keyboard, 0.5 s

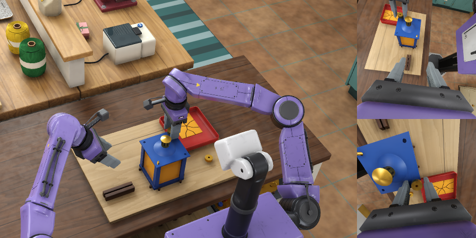R 124 1409 1324, 0 100 0, -42 0 91, 38. L -60 1305 1112, 57 77 28, 45 0 -89, 56. Camera 1566, 7 71 70, 99 -10 0

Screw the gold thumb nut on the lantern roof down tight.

R> q59
